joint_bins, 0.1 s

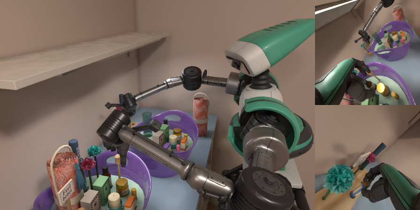R joints 104 8 -116 54 63 -88 109, 680 -165 126, 11 -18 -98, 49 -85 21, 17, tips 15 31 124, 23 63 125, 6 63 125, -10 40 66, -21 39 60. L joints 119 90 -97 103 128 -71 -47, 443 339 269, 8 -16 -98, -50 85 -18, 43, tips 15 -18 124, 24 -76 125, 6 -76 125, -10 -40 66, -21 -39 60. Torso joints 250. Base. Camera 135 889 684, 30 -88 -37, -95 -32 -2

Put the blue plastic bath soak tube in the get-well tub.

130 129 129 129 128 126 126 0 128 129 128 128 128 128 128 128 128 128 128 128 128 128 128 128 128 128 128 128 128 128 115 128 128 128 128 128 128 128 128 128 128 128 128 128 128 128 128 128 128 128
